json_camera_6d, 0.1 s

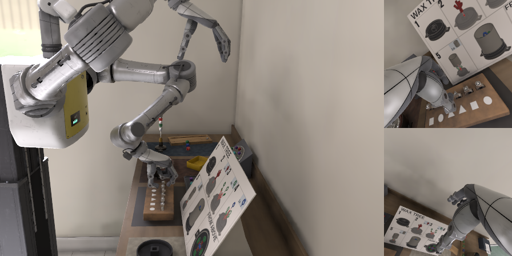R 29 -203 986, -3 95 31, 100 4 -5, 104, tips 9 -10 133, 25 112 135, 7 113 135, -11 113 131. L -104 209 1253, 9 95 30, -98 14 -15, 13, tips 16 -30 122, 18 -72 124, 7 -47 79, -11 -43 70. Base. Camera 1468, 2 -95 -31
{"right": {"position": [0.029, -0.203, 0.986], "rotation": [0.059, -0.306, 0.950, 0.998, 0.042, -0.048], "gripper": 0.104, "thumb": [0.009, -0.010, 0.133], "index": [0.025, 0.112, 0.135], "middle": [0.007, 0.113, 0.135], "ring": [-0.011, 0.113, 0.131]}, "left": {"position": [-0.104, 0.209, 1.253], "rotation": [0.180, 0.281, -0.943, -0.979, 0.140, -0.145], "gripper": 0.013, "thumb": [0.016, -0.030, 0.122], "index": [0.018, -0.072, 0.124], "middle": [0.007, -0.047, 0.079], "ring": [-0.011, -0.043, 0.070]}, "base": [0.000, 0.000, 0.000]}

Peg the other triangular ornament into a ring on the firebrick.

{"right": {"position": [0.029, -0.203, 0.987], "rotation": [0.059, -0.305, 0.950, 0.998, 0.042, -0.048], "gripper": 0.104, "thumb": [0.009, -0.010, 0.133], "index": [0.025, 0.112, 0.135], "middle": [0.007, 0.113, 0.135], "ring": [-0.011, 0.113, 0.131]}, "left": {"position": [-0.102, 0.172, 1.248], "rotation": [0.181, 0.282, -0.942, -0.979, 0.140, -0.146], "gripper": 0.028, "thumb": [0.014, -0.019, 0.123], "index": [0.016, -0.082, 0.124], "middle": [0.006, -0.047, 0.079], "ring": [-0.011, -0.043, 0.071]}, "base": [0.000, 0.000, 0.000]}
